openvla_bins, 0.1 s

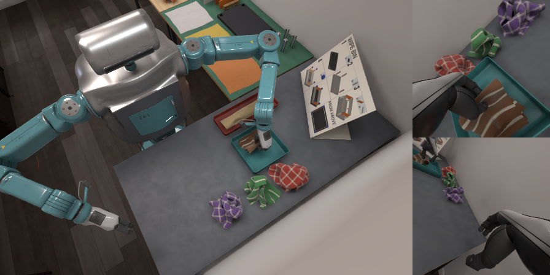R -304 310 810, 21 49 85, 89 26 -37, 59, tips 15 10 124, 21 84 125, 4 84 125. L 236 25 1047, -14 15 98, -51 -86 6, 0, tips 16 -45 121, 21 -60 124, 4 -59 124. Base. Camera 1781, -5 -44 -90

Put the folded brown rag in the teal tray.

128 128 128 128 128 128 158 128 128 128 128 128 128 128 128 128 131 133 128 127 129 128 0 128 128 128 128 128 128 128 128 128 128 128 128
